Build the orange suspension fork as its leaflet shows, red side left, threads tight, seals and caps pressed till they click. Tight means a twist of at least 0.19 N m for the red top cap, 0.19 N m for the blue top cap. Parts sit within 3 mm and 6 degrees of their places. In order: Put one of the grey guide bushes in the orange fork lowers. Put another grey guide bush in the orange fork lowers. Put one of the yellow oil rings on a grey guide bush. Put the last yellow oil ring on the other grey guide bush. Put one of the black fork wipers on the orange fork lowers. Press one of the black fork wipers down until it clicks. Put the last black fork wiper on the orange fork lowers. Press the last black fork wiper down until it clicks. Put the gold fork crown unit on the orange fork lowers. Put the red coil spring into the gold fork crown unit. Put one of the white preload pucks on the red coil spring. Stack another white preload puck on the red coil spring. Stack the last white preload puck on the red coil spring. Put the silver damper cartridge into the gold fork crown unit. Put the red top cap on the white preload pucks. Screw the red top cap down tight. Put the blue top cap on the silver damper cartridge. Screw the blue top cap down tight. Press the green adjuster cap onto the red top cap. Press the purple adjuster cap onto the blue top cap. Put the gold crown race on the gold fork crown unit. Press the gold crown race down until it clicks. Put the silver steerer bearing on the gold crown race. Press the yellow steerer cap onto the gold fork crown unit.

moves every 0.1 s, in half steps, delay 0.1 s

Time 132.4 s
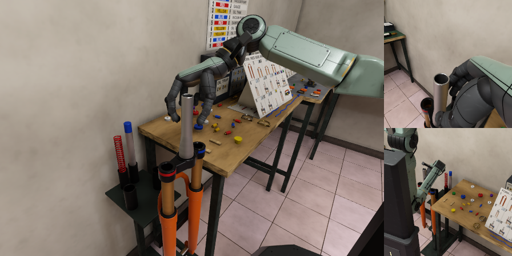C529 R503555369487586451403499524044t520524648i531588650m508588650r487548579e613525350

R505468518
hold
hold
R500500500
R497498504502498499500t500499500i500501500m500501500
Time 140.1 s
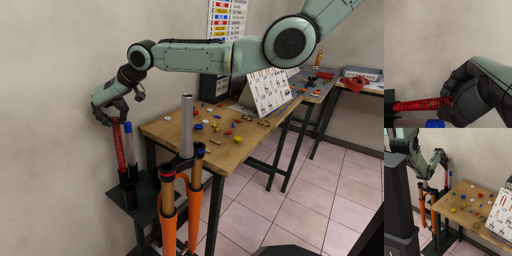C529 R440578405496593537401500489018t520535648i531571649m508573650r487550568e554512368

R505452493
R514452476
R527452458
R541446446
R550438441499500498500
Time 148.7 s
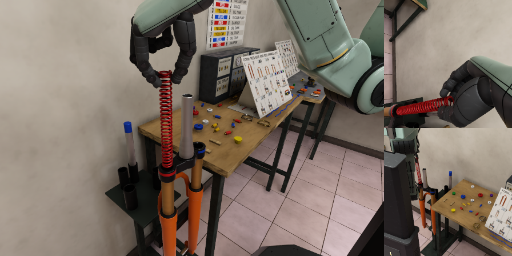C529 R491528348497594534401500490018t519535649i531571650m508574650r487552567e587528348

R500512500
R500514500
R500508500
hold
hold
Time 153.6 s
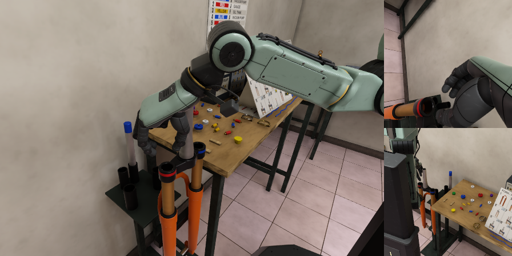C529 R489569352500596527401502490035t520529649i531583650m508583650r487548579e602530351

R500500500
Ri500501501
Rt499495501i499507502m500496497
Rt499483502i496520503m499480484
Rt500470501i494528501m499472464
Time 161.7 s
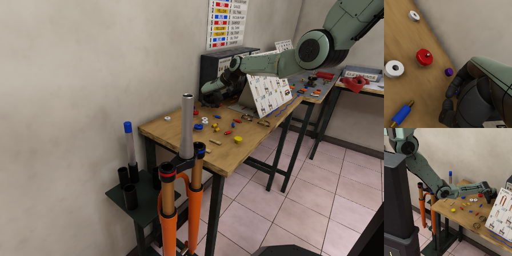C529 R529601490508597525409497541000t522544629i525565631m508552589r487548579e590519395

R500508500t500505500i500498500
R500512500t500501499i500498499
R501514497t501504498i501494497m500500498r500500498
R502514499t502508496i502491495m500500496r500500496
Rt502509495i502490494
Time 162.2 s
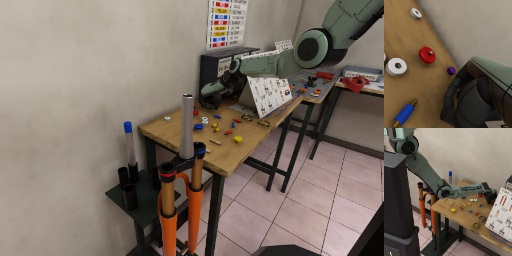C529 R529605490508597525409497541000t522548628i525562630m508552587r487548578e589518396

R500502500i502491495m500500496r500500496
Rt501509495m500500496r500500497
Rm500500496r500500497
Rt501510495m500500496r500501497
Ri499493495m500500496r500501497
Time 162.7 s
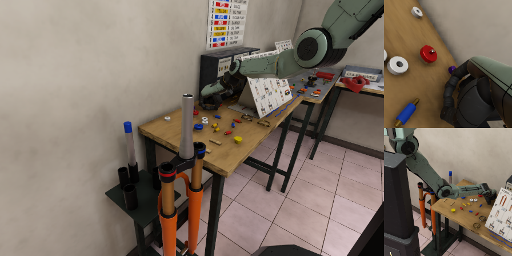C529 R529605490508597525409497541000t522549628i528561630m508552581r487549572e589518396

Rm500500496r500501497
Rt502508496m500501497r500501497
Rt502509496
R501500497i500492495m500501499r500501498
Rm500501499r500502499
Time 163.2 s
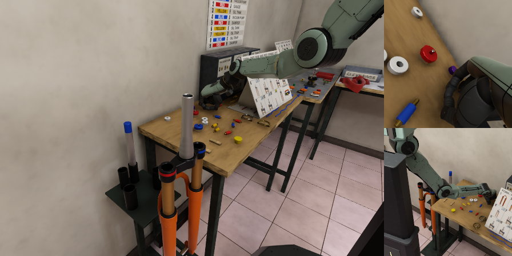C529 R529605490508597525409497541000t522549628i527561630m508553576r487550568e589518396

R500500500
Rt501505497i499494496m500500501r500500501
Rt500495502i498504499m500499506r500498505
Rt500485501i497516500m500498509r500497510
Rt501483502i498519500m500499507r500498509
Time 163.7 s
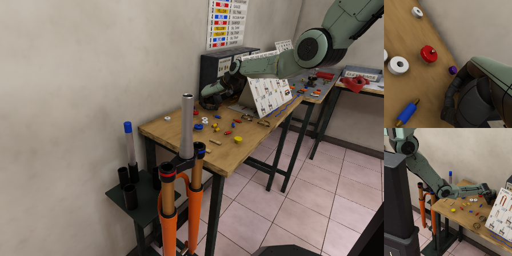C529 R529605490508597525409497541000t522544629i525567630m508553581r487549573e589518396

Rt500487502r500499507
Rt500494499m500500506
Rt500498499m500500505
hold
R500488500
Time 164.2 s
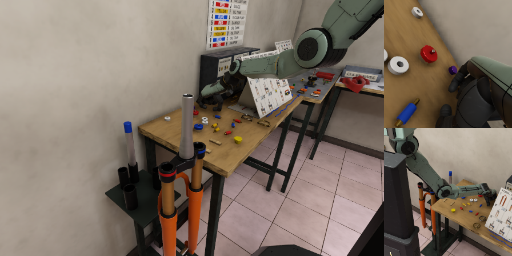C529 R529605490508597525409497541017t522531629i523582630m508552589r487548580e589518396

R500468500
R500468500
hold
hold
R500500500
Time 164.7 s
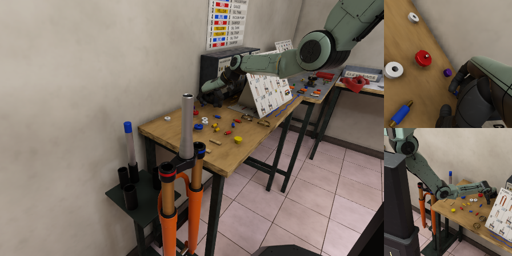C529 R529600490508597525409497540017t522531629i523582630m508552589r487548580e590519394

hold
hold
R498490492500494500500
R496474484500482500500
R493472470500468500500
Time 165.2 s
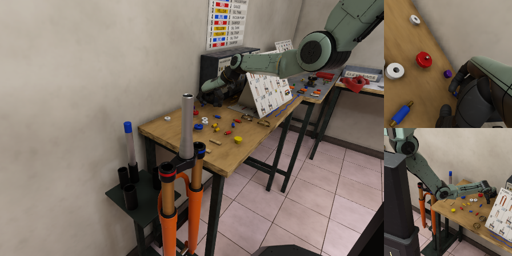C529 R529597488507597525406497535017t522531629i523582630m508552589r487548580e591520393

R490478456500458500500
R488486448500452500500
R488492445498450501500
R487498446498450501500
R485506447497450499500
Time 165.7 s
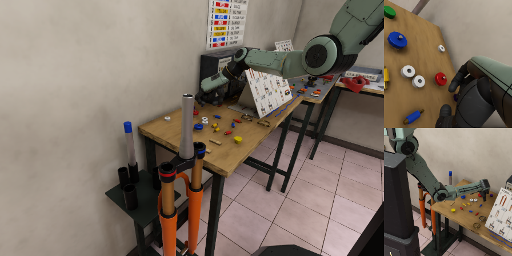C529 R525594474495596527400497491017t522531629i523582630m508552589r487548580e593521390

R480514447497456499500
R477522449498464501500
R480520463498478501500
R491510484
hold
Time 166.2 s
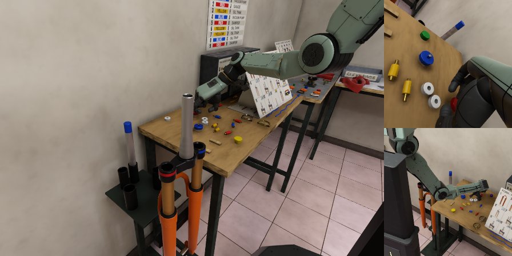C529 R520598463488596524407497464017t522531629i523582630m508552589r487548580e591521391

hold
R500500500500498500500
hold
R500502500
R500514500
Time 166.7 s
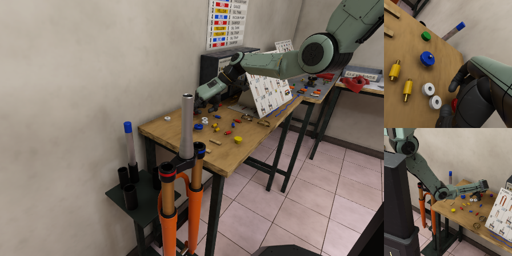C529 R520598463488597523407497464017t522531629i523582630m508552589r487548580e591520392

R500528500
R500534500
R500530500
R502518499
hold
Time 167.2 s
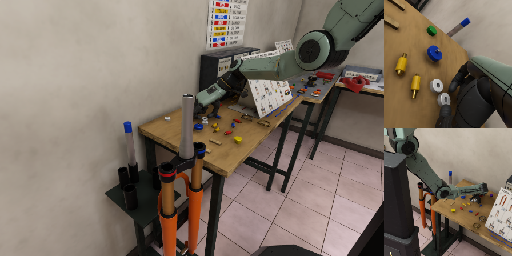C529 R520605463488597523407497464017t522531629i523582630m508552589r487548580e589519394

R500500500
hold
hold
Rt500502500i500498500
Rt500505500i500495500
hold
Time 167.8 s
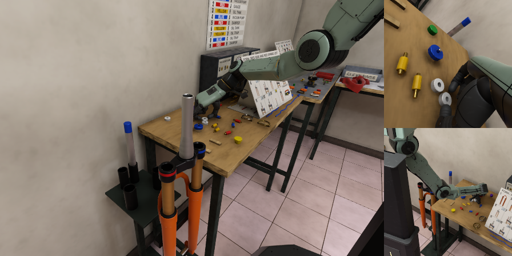C529 R520606464488597523407497464015t522532629i523581630m508552589r487548580e589519394

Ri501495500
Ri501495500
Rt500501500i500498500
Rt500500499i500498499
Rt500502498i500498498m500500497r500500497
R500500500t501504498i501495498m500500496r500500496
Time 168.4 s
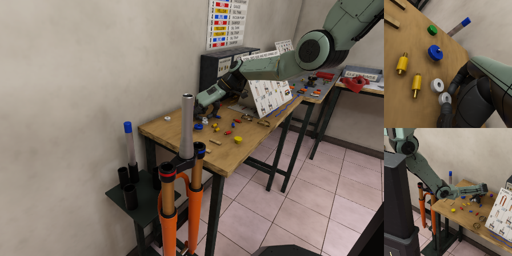C529 R520605463488597523407497464010t522535629i524575630m508552589r487548579e589519394

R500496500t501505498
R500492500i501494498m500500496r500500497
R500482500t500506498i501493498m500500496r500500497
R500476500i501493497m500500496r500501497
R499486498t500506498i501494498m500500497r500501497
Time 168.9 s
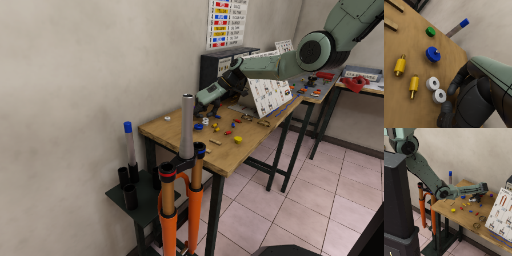C529 R520602464488596523407497464002t523540627i525570629m508552582r487549573e590520393

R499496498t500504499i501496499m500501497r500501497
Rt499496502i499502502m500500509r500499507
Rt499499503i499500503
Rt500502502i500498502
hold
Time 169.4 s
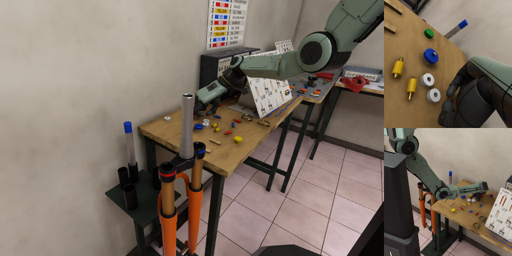C529 R520601463488597523407497464001t522540629i524568631m508552589r487548578e590520393

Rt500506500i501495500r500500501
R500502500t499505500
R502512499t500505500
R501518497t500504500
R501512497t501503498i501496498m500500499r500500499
